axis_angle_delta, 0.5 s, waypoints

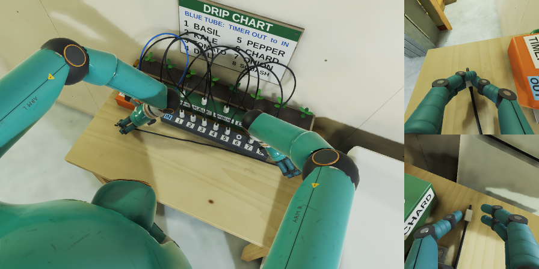R 516 -313 762, 1 -71 -71, -91 -30 28, 33, tips 0 -26 145, 12 25 147, -12 24 146. L 437 264 759, -20 68 -70, 96 -1 -28, 0, tips 0 8 144, 12 1 143, -12 -15 148. Base. Camera 91 -140 1567, 45 15 -88, 38 -92 3

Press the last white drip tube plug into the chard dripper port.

right position: 0.4 -0.1 -1.9; rotation: 0.04 0.15 0.99 1.8; gripper: 1.7; thumb: 0.0 0.9 0.0; index: 0.0 -0.9 0.0; middle: 0.0 -0.7 0.0
left thumb: 0.0 -1.0 -0.4; index: 0.0 0.1 -0.1; middle: 0.0 1.9 -0.8
base: 0.0 0.0 0.0
